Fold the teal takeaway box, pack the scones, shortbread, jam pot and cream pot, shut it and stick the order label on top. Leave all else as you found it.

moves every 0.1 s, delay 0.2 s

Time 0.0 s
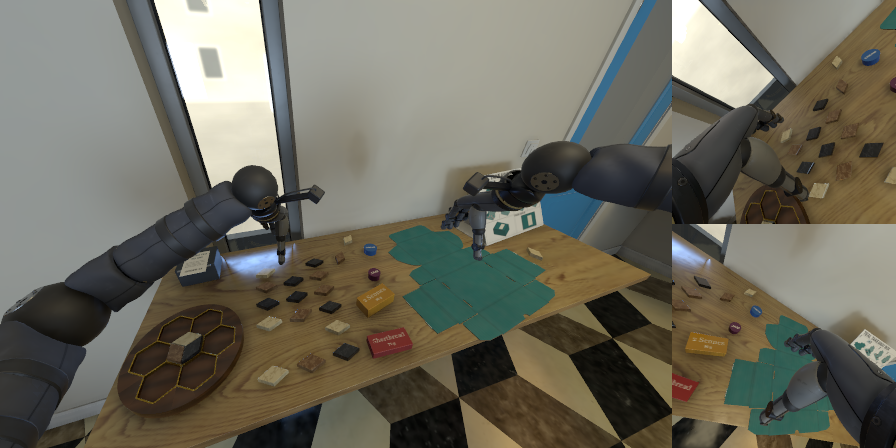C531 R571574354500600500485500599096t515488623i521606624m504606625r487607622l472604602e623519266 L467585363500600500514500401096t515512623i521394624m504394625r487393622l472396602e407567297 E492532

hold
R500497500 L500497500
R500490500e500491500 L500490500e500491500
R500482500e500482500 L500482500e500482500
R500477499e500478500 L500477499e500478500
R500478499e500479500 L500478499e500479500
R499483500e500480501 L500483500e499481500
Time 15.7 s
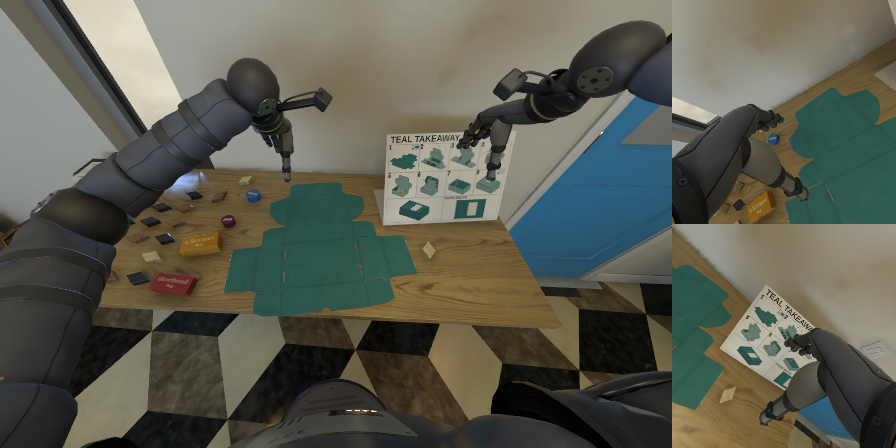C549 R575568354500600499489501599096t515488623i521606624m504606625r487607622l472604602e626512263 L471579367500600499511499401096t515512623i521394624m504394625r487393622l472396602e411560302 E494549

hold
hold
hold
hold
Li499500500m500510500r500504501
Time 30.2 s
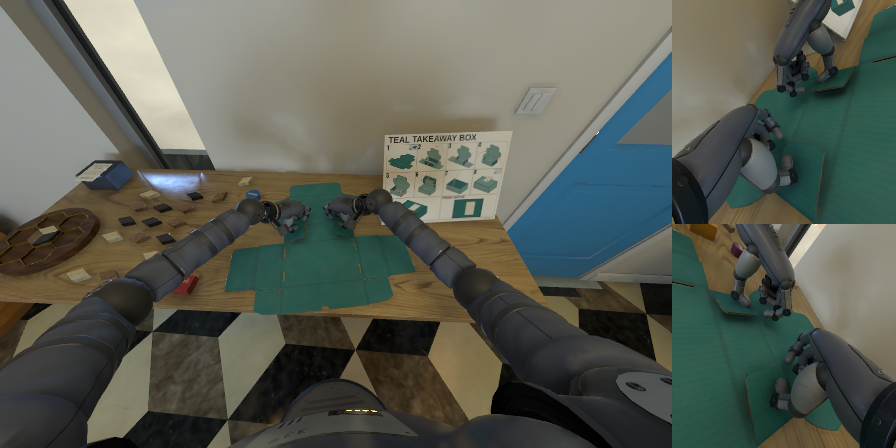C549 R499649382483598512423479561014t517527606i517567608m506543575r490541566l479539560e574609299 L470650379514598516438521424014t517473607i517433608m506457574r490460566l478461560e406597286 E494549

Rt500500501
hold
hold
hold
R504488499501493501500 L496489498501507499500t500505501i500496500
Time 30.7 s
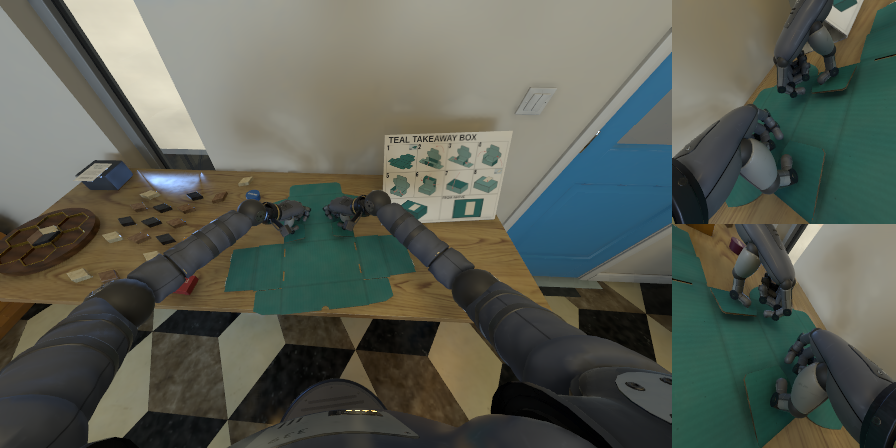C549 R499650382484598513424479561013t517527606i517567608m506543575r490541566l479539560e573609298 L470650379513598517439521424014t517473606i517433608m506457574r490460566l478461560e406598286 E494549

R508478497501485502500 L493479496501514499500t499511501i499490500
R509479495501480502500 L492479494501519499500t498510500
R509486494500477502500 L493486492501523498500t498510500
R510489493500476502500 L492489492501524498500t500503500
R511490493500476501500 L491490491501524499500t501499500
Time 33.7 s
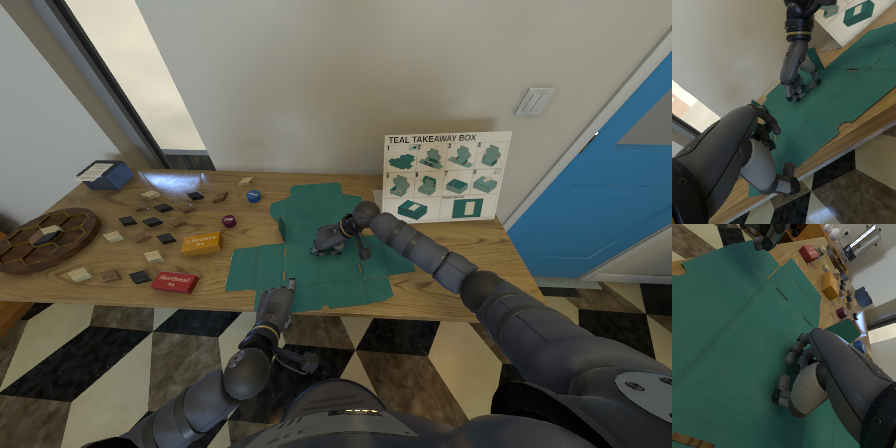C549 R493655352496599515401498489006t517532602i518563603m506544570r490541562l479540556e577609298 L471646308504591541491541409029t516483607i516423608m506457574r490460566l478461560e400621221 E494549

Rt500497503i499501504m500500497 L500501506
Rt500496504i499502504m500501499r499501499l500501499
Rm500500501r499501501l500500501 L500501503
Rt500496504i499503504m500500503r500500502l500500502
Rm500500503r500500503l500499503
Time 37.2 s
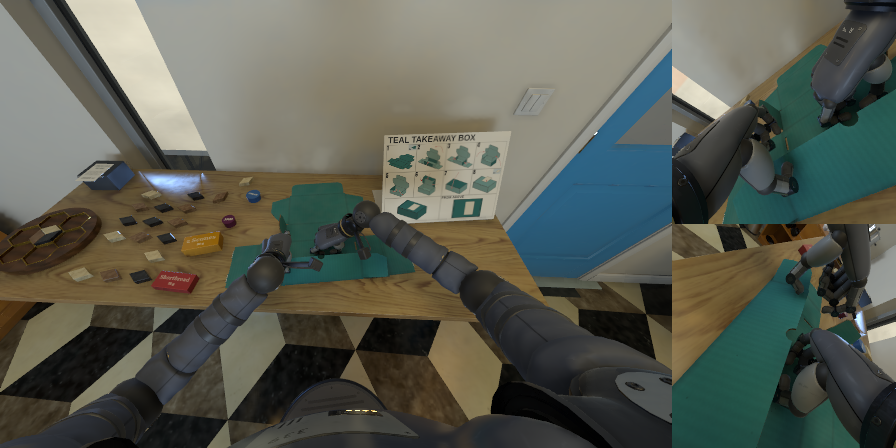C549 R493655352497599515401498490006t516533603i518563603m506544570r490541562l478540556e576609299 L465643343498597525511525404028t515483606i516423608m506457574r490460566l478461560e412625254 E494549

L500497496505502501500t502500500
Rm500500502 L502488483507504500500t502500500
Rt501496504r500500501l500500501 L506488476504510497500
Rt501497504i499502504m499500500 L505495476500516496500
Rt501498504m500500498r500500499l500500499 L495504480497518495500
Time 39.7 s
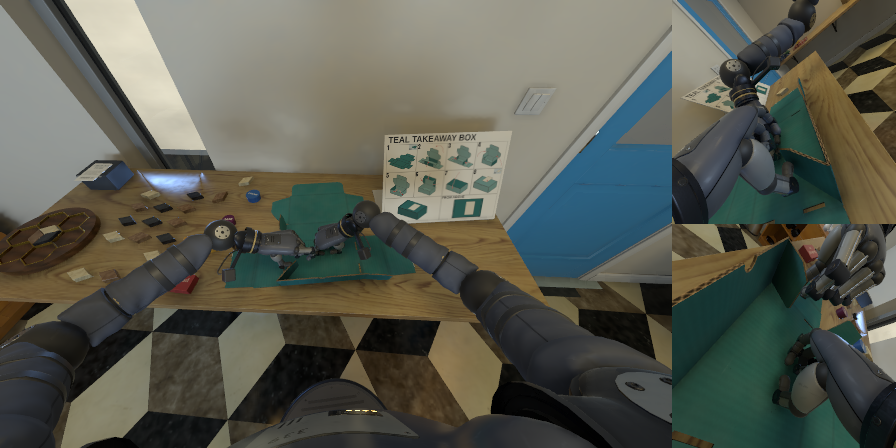C549 R493654352497599515401498489006t516532602i518562603m506543573r490541565l478539559e577609298 L477639333540592505409540490028t515483606i516423608m506457574r490460566l478461560e388598269 E494549

L508504491499506500500
L504503496500504500500
L498502504500499501500
L489500516499490503500
L480498523499482505500
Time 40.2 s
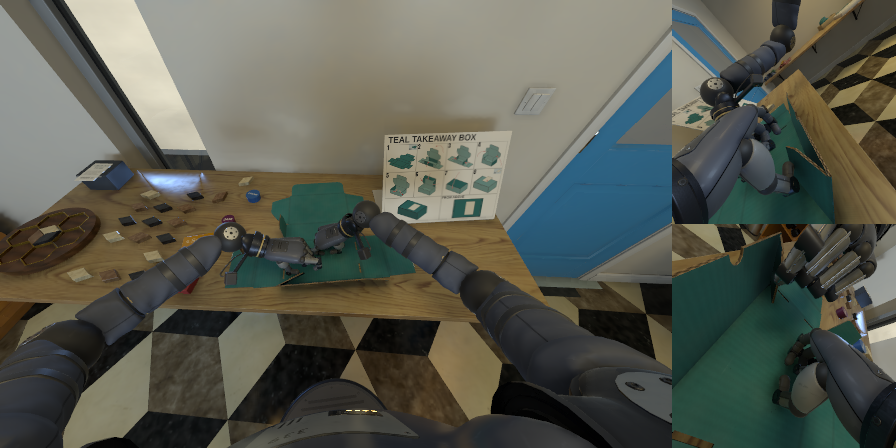C549 R493654352496599515401498489006t516532602i518563603m506543573r490541565l478539559e577609298 L481640327542591499409542503028t516483606i516423608m506457574r490460566l478461560e391601270 E494549

L476499523499479507500
L475499518498481509500
L475495512497485510500
L478488506497493510500
L483479500498505507500
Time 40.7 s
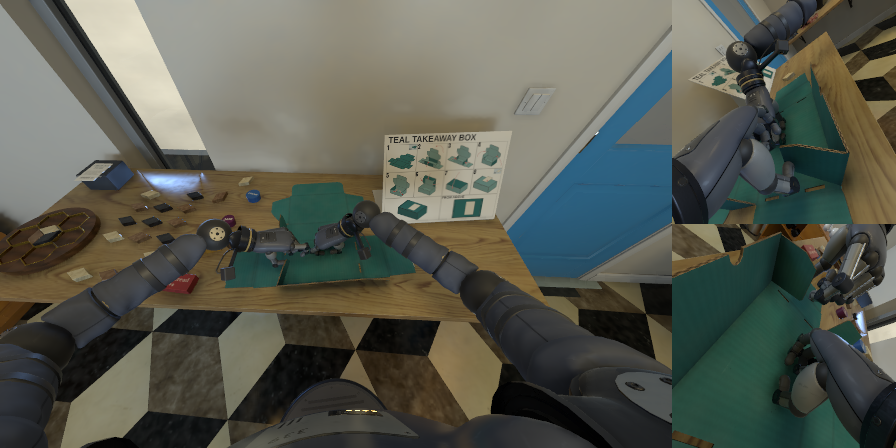C549 R493654352497599515401498489006t516532602i518563603m506543573r490541565l478539559e577609298 L469638337529595509409530472028t516483606i516423608m506457574r490460566l478461560e385595268 E494549

L489477497499511504500e494484506
L495487499
hold
hold
hold
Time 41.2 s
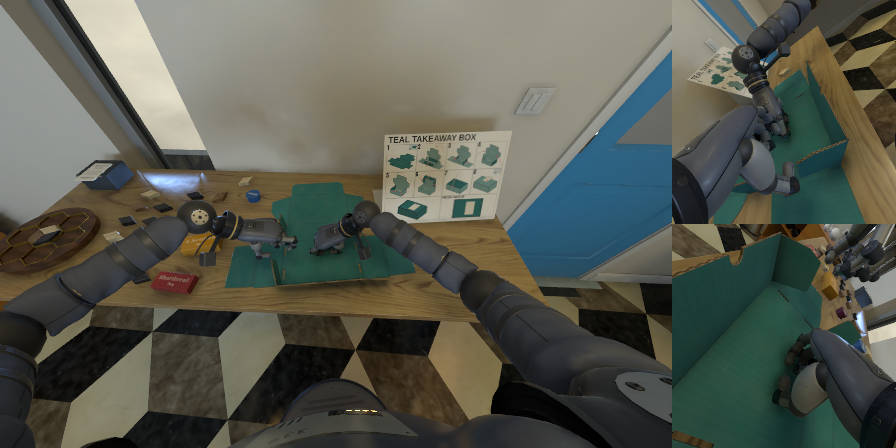C549 R493654352496599515401498489006t516532602i518563603m506543573r490541565l478539559e577609298 L462630336520598505405521477028t516483606i516423608m506457574r490460566l478461560e381587269 E494549

hold
hold
L500503502
hold
hold
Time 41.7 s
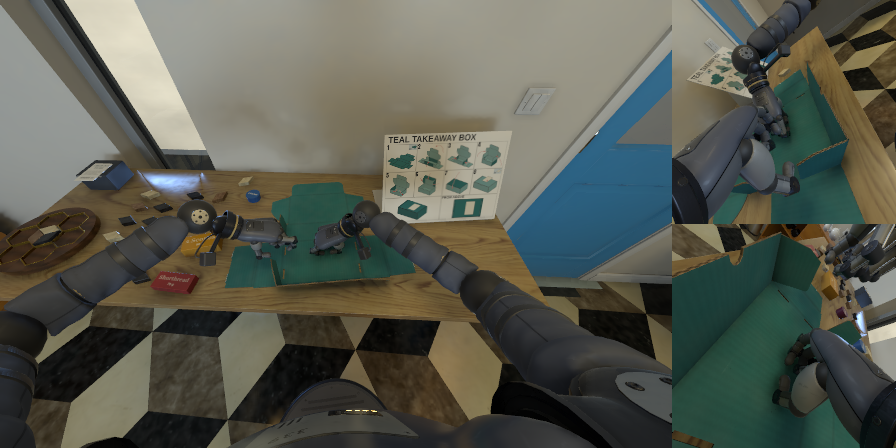C549 R493654352496599515401498489006t516532602i518563603m506543573r490541565l478539559e577609298 L462630336520598505405521477028t516483606i516423608m506457574r490460566l478461560e381587269 E494549

hold
L485502506500502500500t501495500i501507500
L468503510500504500500i501510500
L454504513499506500500t500496500i500505500
L447505514499507500500t500498500i500504500
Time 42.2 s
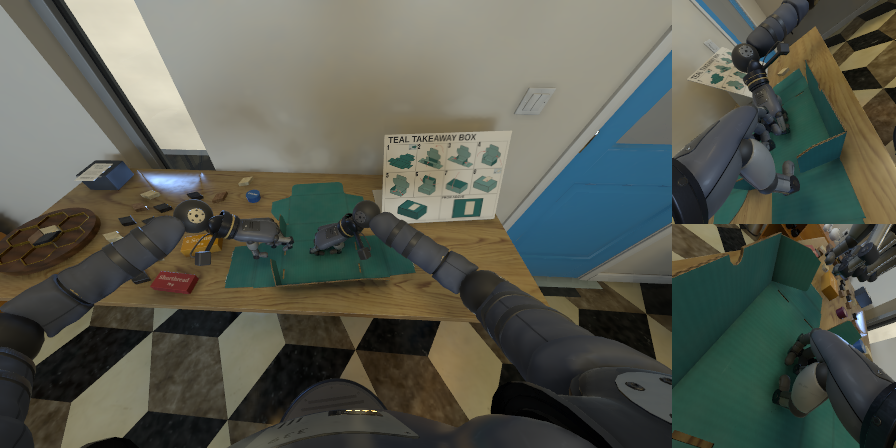C549 R493654352496599515401498489006t516532602i518563603m506543573r490541565l478539559e577609298 L457630337520598505404521479024t517480607i517427608m506457574r490460566l478461560e380587268 E494549

L445508514499506500500
L446514512499506501500t500499500e499495502
L453526508499504503500t500496500
L462537504500502504500t500500499i500502499
L476539502500501504500t501496499i501505498m500500498r500500498l500500499
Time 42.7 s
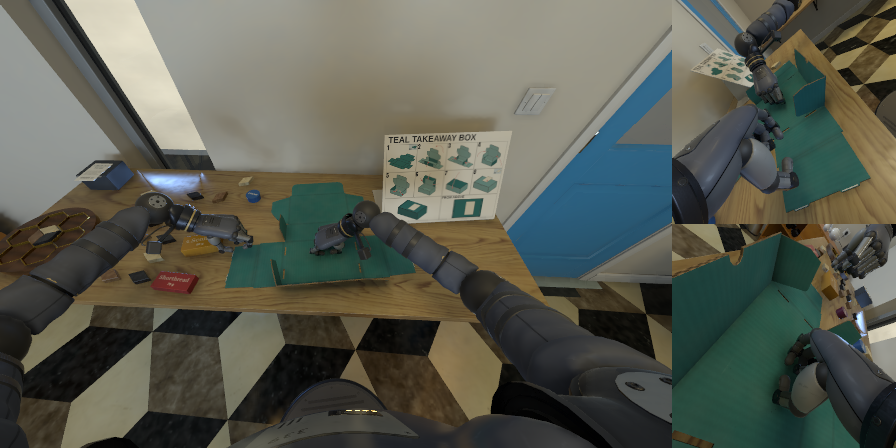C549 R493654352497599515401498489006t516532602i518563603m506543573r490541565l478539559e577609298 L429635342520598502403520490017t517477607i517433608m506457574r490460566l478461560e378585267 E494549

L487532502t500499500i500501500m500499500r500500499l501500500
L495519502499500502500t500496499i500503499m500500499r500500498l501500499
Lt500500501i499497501m500500501r500500501l500500501
hold
Lt500501501
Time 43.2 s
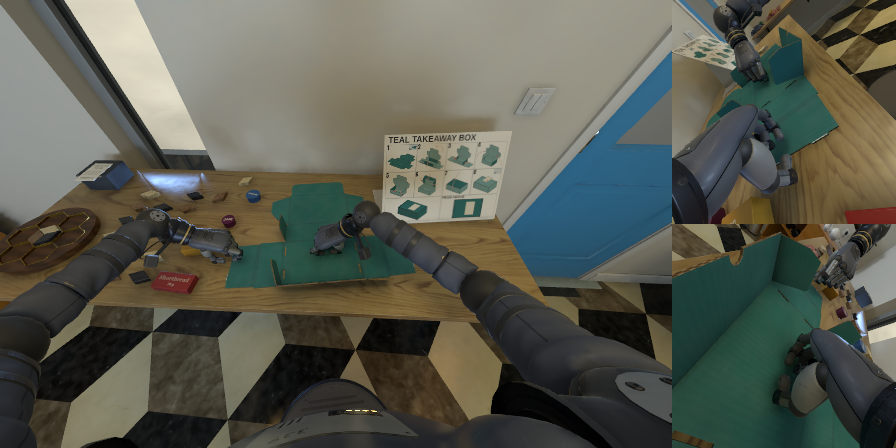C549 R493654352497599515401498489006t516532602i518563603m506543573r490541565l478539559e577609298 L419650342516599501402516491011t517472606i518436607m506457573r490460565l479461559e381589268 E494549

L500503502500500500500
L501511503
L502518505
L506514505
L510506504
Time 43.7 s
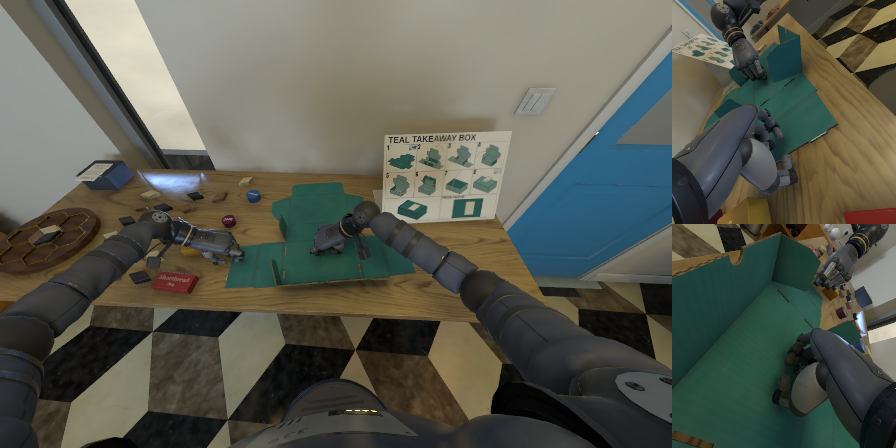C549 R493654352497599515401498489006t516532602i518563603m506543573r490541565l478539559e577609298 L420653342516599501402516491014t517473607i517433608m506457574r490460566l478461560e382590268 E494549

L509501502500501501500
L507496501499501502500
L506489502499500502500t501500500
L507483503
L512476503500500498500t501498498e494490500
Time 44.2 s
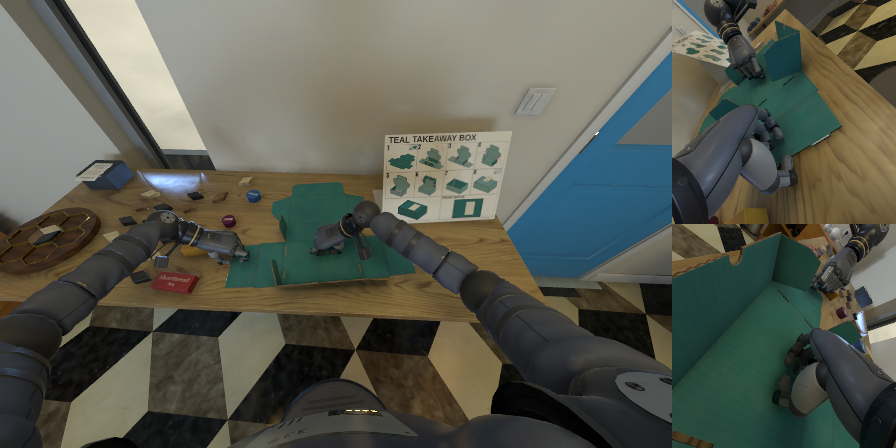C549 R493654352497599515401498489006t516531603i518562603m506543573r490541565l478539559e577609298 L423653343513599501401513492015t517475608i517433608m506457574r490460566l478461560e383591269 E494549

L519471503500500496500t500497498
L527473504500500496500t500495497
L534480504500501497500
L540491505499501501500t500495498
L541502505498500506500t500496499
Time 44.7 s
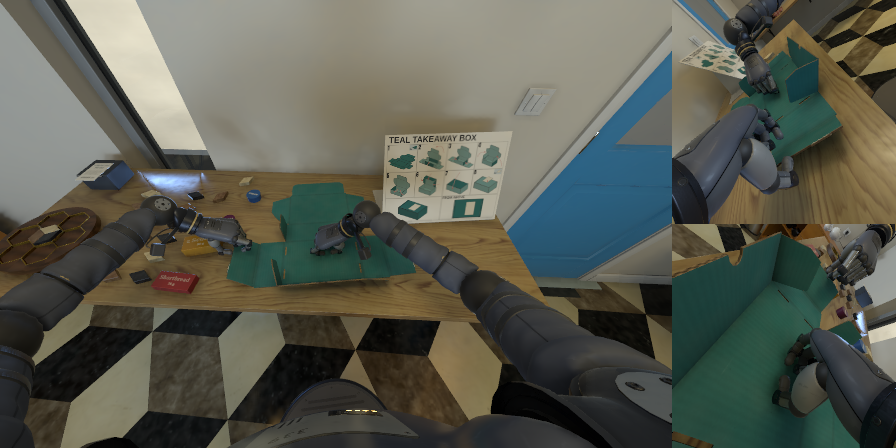C549 R493655352497599515401498489006t516531603i519562603m506543573r490541565l478539559e577609299 L430639344516599503402516491016t517475606i517433608m506457574r490460566l478461560e381586269 E494549

L538511505498500511500t501497501
L531517504498500513500t501500503
L518514503499500508500t501503504
Rt501496504 Lt500504504
Rr500500499 L501501502500500500500t500503503
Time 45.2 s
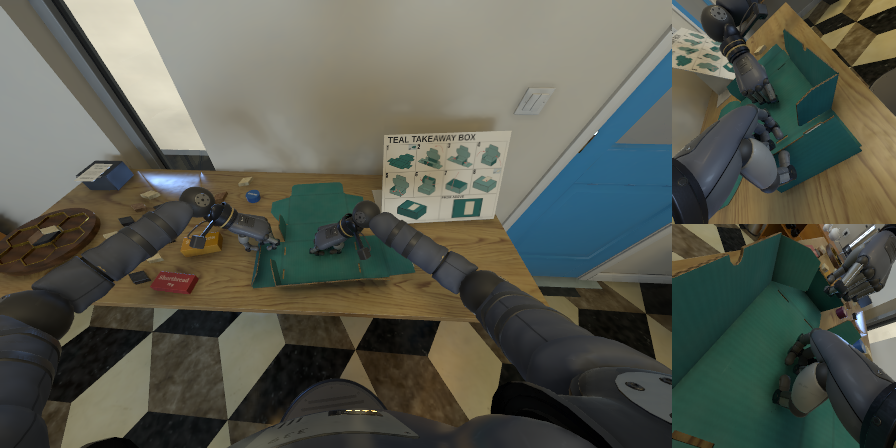C549 R493654352496599514401498489006t516532602i518563603m506543573r490541565l478539559e576609298 L447640345501600500400501492010t518469604i517433608m506457574r490460566l478461560e385587277 E494549

Rl501500499 Lt500503503
hold
L499502503500500500500t500499500i501504500
L494501502505500501500i501505500e492496493
L490500501511500501500t500498499i501505500e485495484
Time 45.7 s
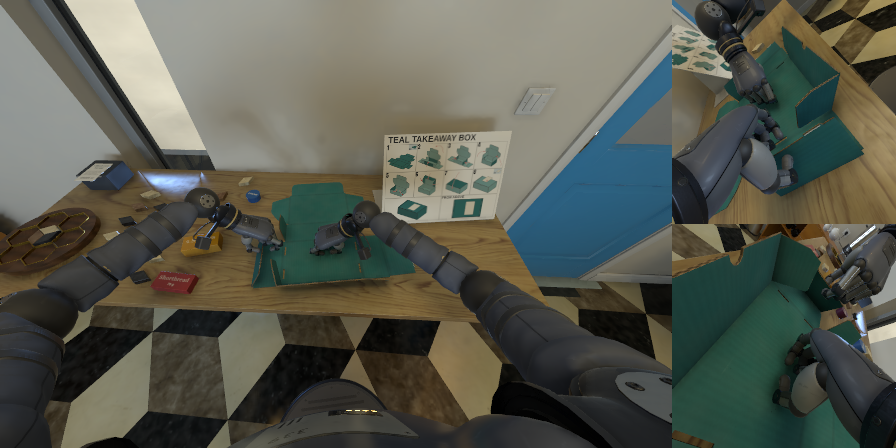C549 R493654352496599515401498489006t516532603i518563603m506543573r490540564l479539558e577609298 L448640345500600501400500491014t518474608i517433608m506457574r490460566l478461560e387587278 E494549

Rr500500501l500500501 L488499500513500500500t499499499i500505500
L487499500513500500500i500505500
L487500501513500501500i500505500
L488500502512500501500i501505500
L493500502508500500500i501505500
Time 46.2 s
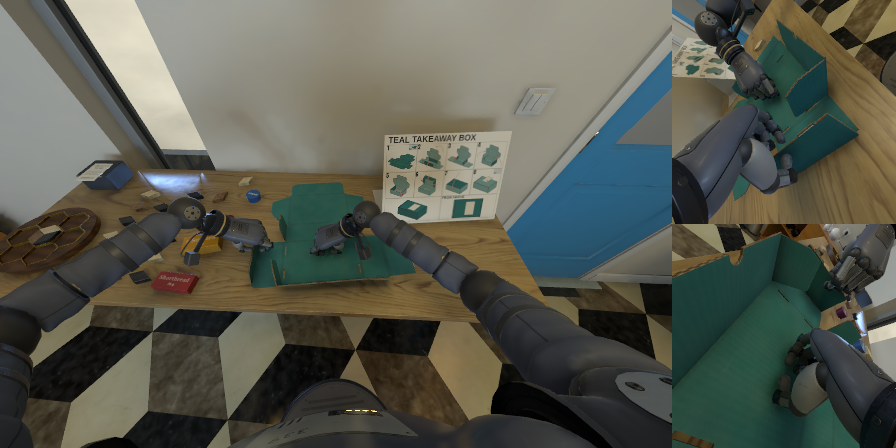C549 R493654352497599515401498489006t516532603i518563603m506543573r490540565l479539559e577609298 L442639345499598522400501491009t517473606i518441608m506457574r490460566l478461560e380585270 E494549

Li501505500
Lt501498500i500501499
L502500503499499501500t501493498i500504497m500500499r500500498l501500498
L508491503499498505500t502488495i502508493m500500497r500500497l501500497
L515481504499497509500t502486493i503511492m500500497r500500497
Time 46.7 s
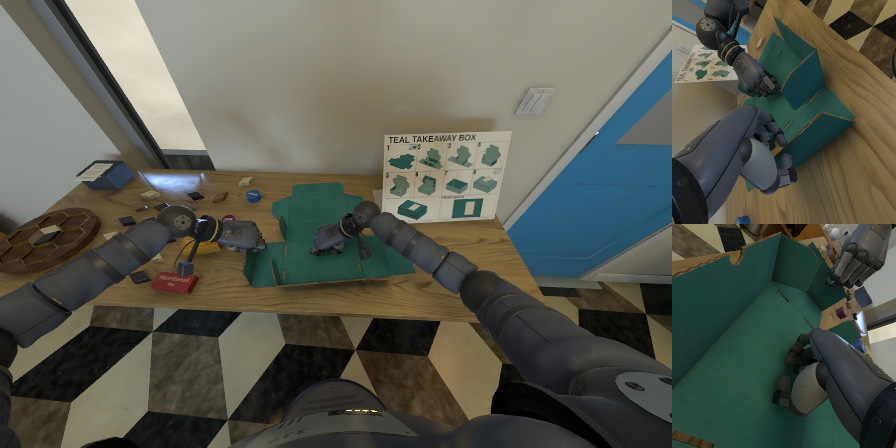C549 R493654352496599515401498489006t516532603i518563603m506543573r490540565l479539559e577609298 L439639345498595531400501491005t517471606i519447607m506457574r490460566l478461560e376585264 E494549

L521476505499497511500t501490495i502508495m500500497r500500497l501500497
L525476505499497511500t501487494i502512494m500500497r500500497
L527479505499497509500m500500497r500500497l501500498
L530483506499497508500t502486492i503514491m500500497r500500497l500500498
L533488506499497508500t502485491m500500497l500500498
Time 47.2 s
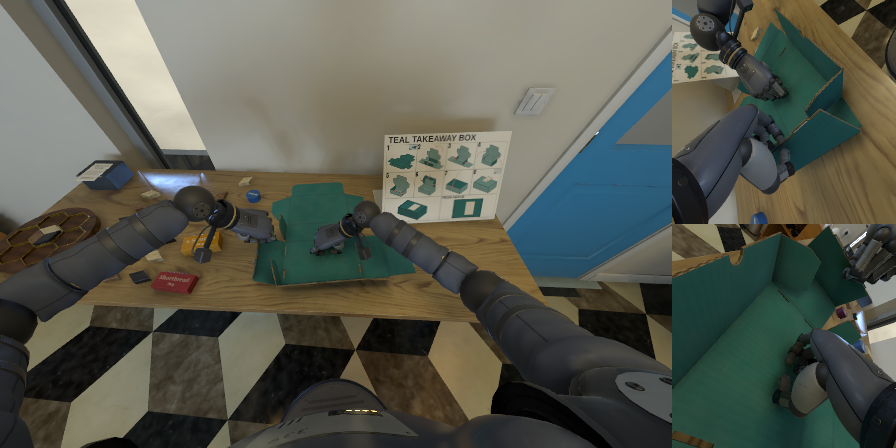C549 R493654352497599515401498489006t516532603i518563603m506543573r490540565l479539559e577609298 L448627346480594529402484486000t517465606i520450606m506457569r490460561l479461555e380581273 E494549

L531491506499497507500m500500497r500499497l500500498
L513495505499500501500
L492499503500502493500m500499498l500499499
L474504501501503487500
L466507500501505485500m500499498r499499499l500499499
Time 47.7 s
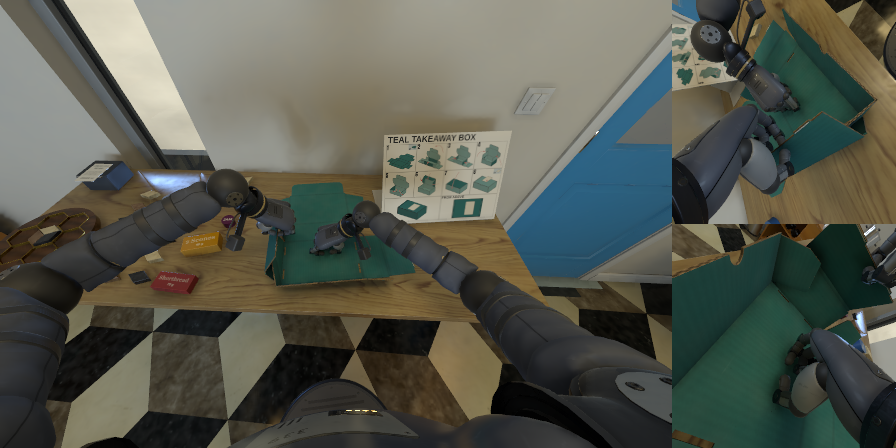C549 R493654351496599514401498489006t516532602i518563603m506543573r490540565l479539559e576609298 L459621347472592528404476484000t517465606i520451607m506456565r490460557l479461553e389580285 E494549

L466509500501505485500e475500465
L471509501501504486500e481500471
Re502501498 L482506502500502491500r500498499l500499499
L494503503500501497500
hold
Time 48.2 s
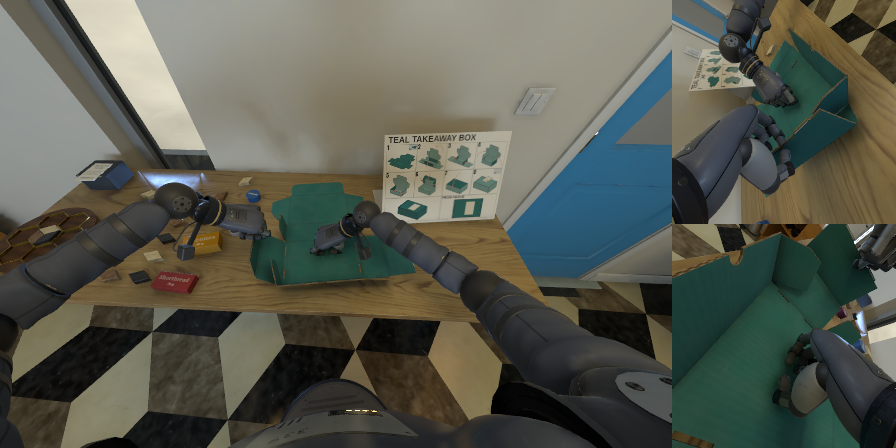C549 R493654352496599515401498489006t516532603i518563603m506543573r490540565l479539559e577609299 L445624345498595531400501491000t518465607i520451607m507455563r490459556l478459552e377580269 E494549

hold
Lt501488494i502510493
Lt501496498i501504498
Lt500501500i500499500
Lt500502500i500498501
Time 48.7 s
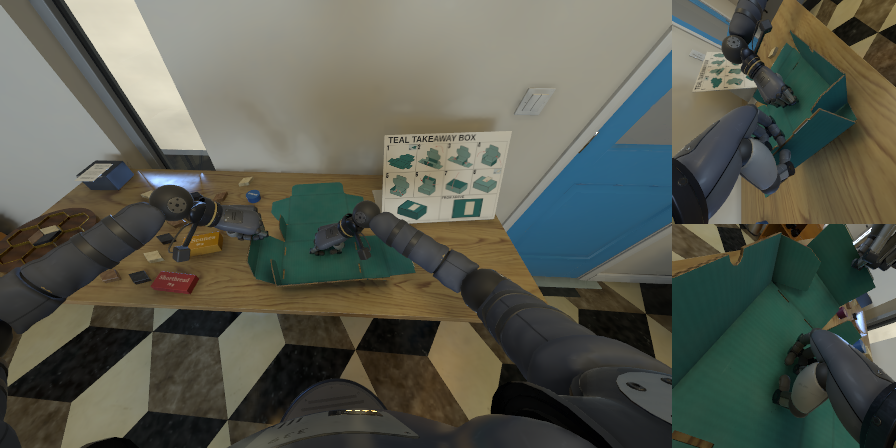C549 R493655352496599515401498489006t516532603i518563603m506543573r490540565l479539559e577608299 L444624345500595531400502492000t518465607i520451607m507455563r490457556l478459551e376581267 E494549

Lt500504500i499497501
Lt500505500i500496500
Lt499510501i498484500m500501505r500502504l500501504
Lt498511501i497483500m500501506r500501504l500501503
Lm500500506r500502507l501502505
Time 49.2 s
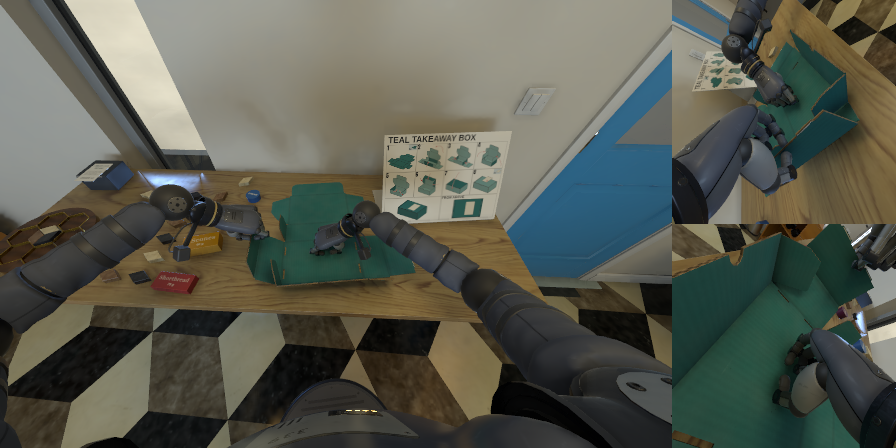C549 R493655352496599515401498489006t516532603i518563603m506543573r490540565l479539559e577608299 L444624345499595531400502492005t518471607i520447607m507455563r490457556l478459551e376581267 E494549

Lt499503499i499495500m500500506l500500503
Lt500501499m500500505r500500503l500500503
Lm500500504r500500502
L500500503r500500502l501500502
L500489502r500500502
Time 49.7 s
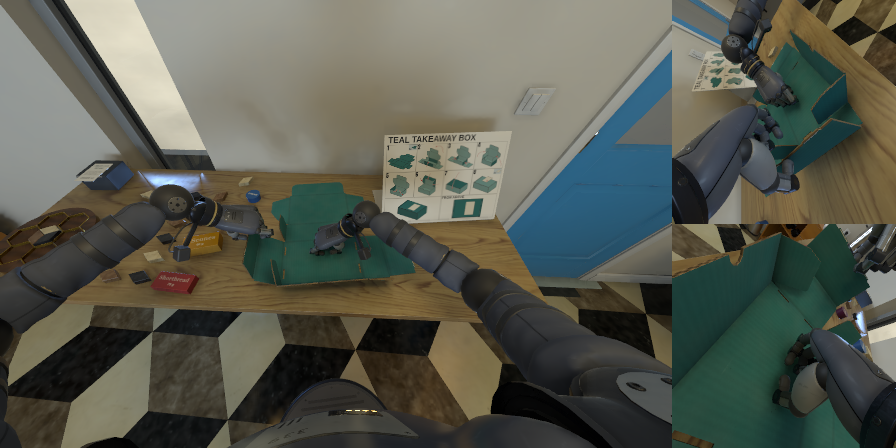C549 R493655352496599515401498489006t516532603i518563603m506543573r490540565l479539559e577608299 L444625345499595531400502492022t516480607i517431608m507456573r490459564l478460557e376581267 E494549

L501477502497500500500
L507471501490500500500t500499500r500500501l500501501
L514470499482500500500t500497500
L516474499480500500500t500495500
L514480499481500500500
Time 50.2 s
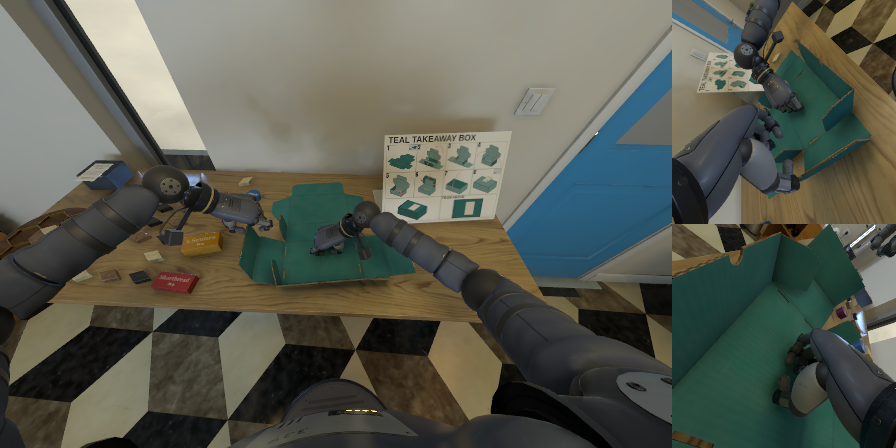C549 R493655352497599515401498489006t516532603i518562603m506543573r490540565l479539559e578608299 L447614344500598522400501491022t517480607i517431608m506456574r490460566l478461559e377578271 E494549

L508490500488500500500
L503498502
hold
hold
hold
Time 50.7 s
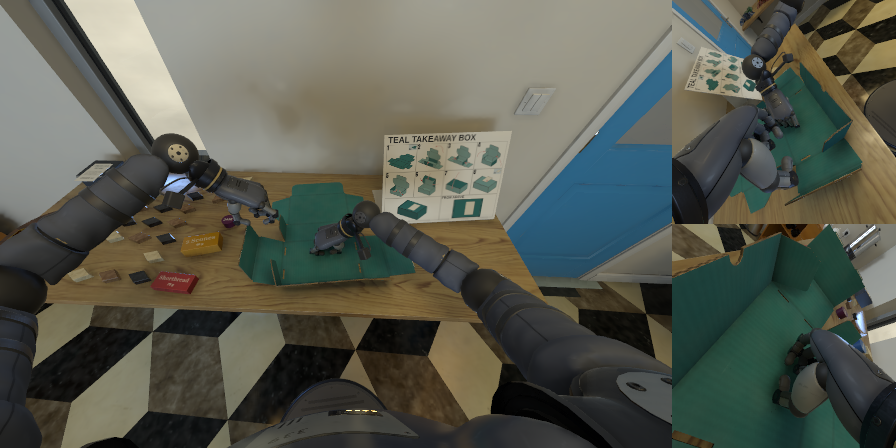C549 R493655352496599515401498489006t516532603i518563603m506543573r490540565l479539559e577608299 L451607342499600500400500491017t517476607i517431608m506456574r490460566l478461559e383574281 E494549

Lt501502504i499496506m499500504r500500501
Lt501511513i499485515m499497521r500502512l501502505
Lt502525517i501472516m498476542r498492537l501499526
Lt498531511i503471508m498452543r497461552l497476546
Lt498524503i505482501m499444526r495436539l492441537
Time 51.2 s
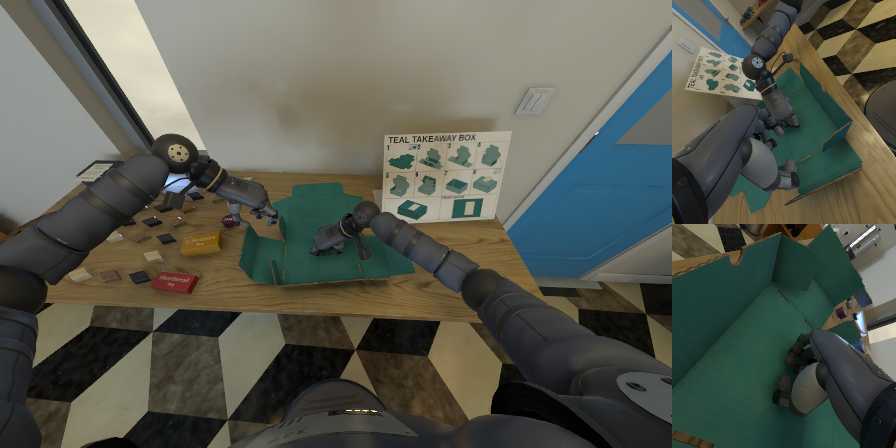C549 R493655352496599515401498489006t516532603i518563603m506543573r490540565l479539559e577608299 L451607342500600500400500491031t518483617i516419620m506456590r490462575l479463563e383574281 E494549

Lt497512499i504493499r498452517l493439514
Lt499504499m500482500r501477501l496465497
Lr502488498l500488495
R505516499t501495504 Ll500494497
R505502499t501493504i499507504m500500501
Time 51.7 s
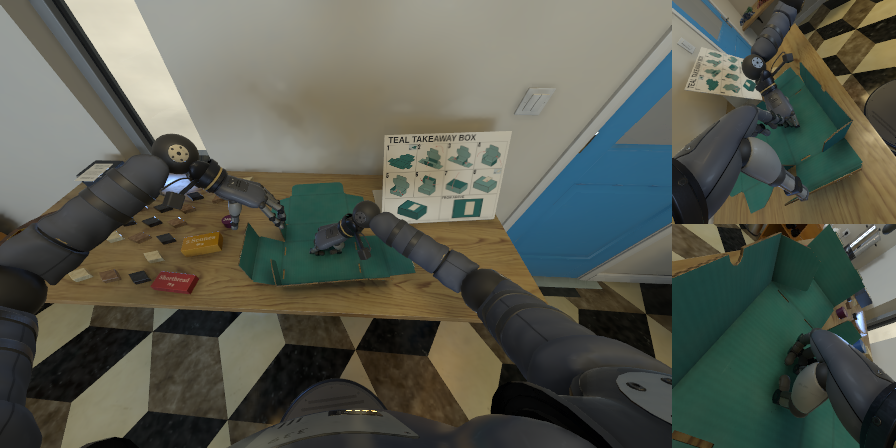C549 R493655352496599515401498489006t516532603i518563603m506543573r490540565l479539559e577608299 L451607342500600500400500491096t515512623i521396625m504395625r487401623l472401605e383574281 E494549

R505484499t500489504i498511504r500500501 L501502502499498500500l500498499
R502461499t499489502i498512502l500500501 L508504496498491502500
R503444498500503501500t499492501m500501501 L515506488497483504500
R513452490499513504500t499495500 L520508482496476505500
R524469484498522506500 L524510481496472506500
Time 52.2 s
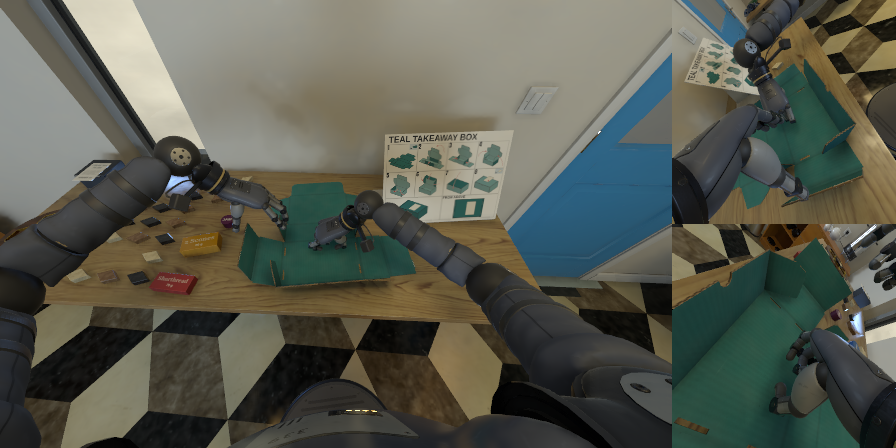C549 R494643350498599513401499490024t516520607i516575607m506543574r490540566l479539559e579605299 L454608340498600498402497482096t515512623i521396625m504394625r488393622l472396602e383574279 E494549

R530484481497527508500 L527512481495470507500
R532491480496530510500t501500500 L527512481494469507500e509499511
R532494479496530510500 L526512481494469507500
R531494479496530509500 L525512481494469507500
R531494479496530509500 L525513482494469507500
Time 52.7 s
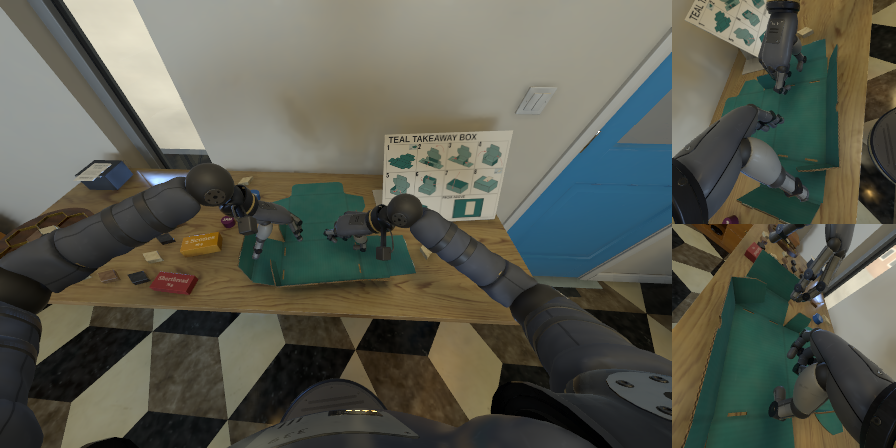C549 R508629341490599511407486535028t516517607i516577607m506544574r490540566l479539560e597606288 L466614330490598485426482435096t515512623i521396625m504394625r488393622l472396602e384574281 E494549

R531494479497530509500 L524516485494469507500
R531495480497529509500e517506453 L524524493493469506500
R529497481496528508500e511507454 L522532499492471504500
R521508486497521506500 L516538502492477502500
R511517492498512503500 L510540503495484501500
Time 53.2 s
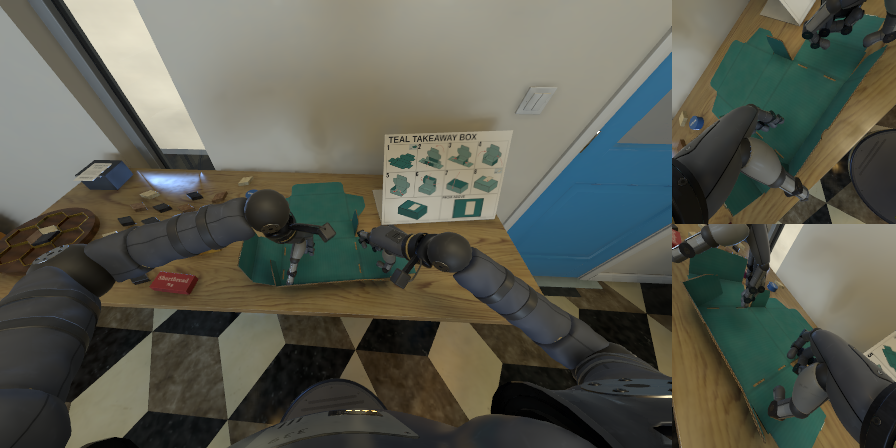C549 R525626330479597514444476579028t516517607i516577607m506544574r490540566l479539560e612608264 L480624322492594467476466409096t515512623i521396625m504394625r488393622l472396602e398579292 E494549

R504514496499505501500 L504538502498492501500
L501532501499498500500
L500525500
L500518500501501500500
L497512498501507500500
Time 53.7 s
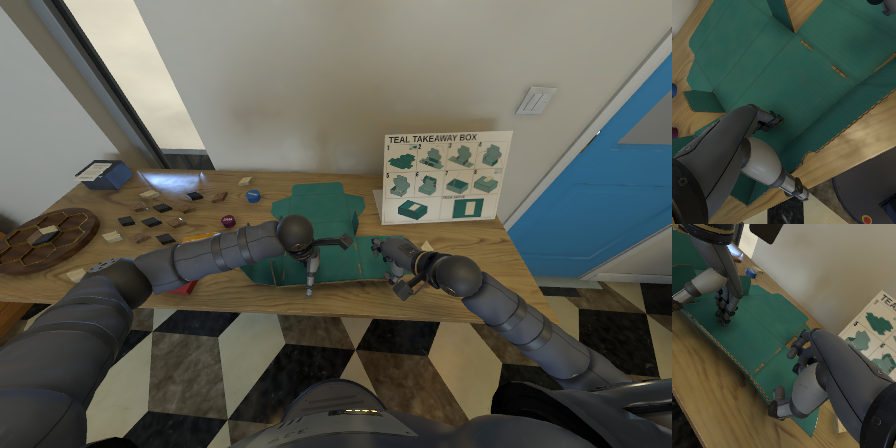C549 R530630327477596516459476588028t516517607i516577607m506544574r490540566l479539560e614610251 L484643323498591459496459409096t515512623i521396625m504394625r488393622l472396602e408590292 E494549

L494511497499514499500m501495501e490496497
L490511497499520499500m502494501
L488511497499525500500t499499500i500498499m502492501
L487511497499527500500i500497499m502490501
L487511497498527500500t498499500m501489501
